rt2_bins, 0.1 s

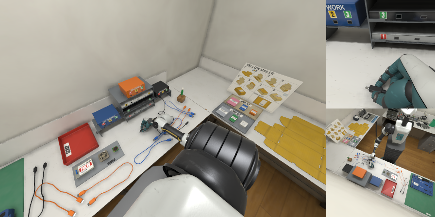R 441 -295 26, 18 60 -78, 95 -30 -1, 1, tips 16 34 124, 16 56 125, 7 45 64, -10 42 57, -22 41 52. Base. Head -50 48. Camera 41 -65 748, 43 -51 -75, -77 -64 0

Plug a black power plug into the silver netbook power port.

0 128 122 134 128 129 115 255 128 128 128 128 128 128 128 128 128 128 129 127 128 128 128 128 128 128 128 128
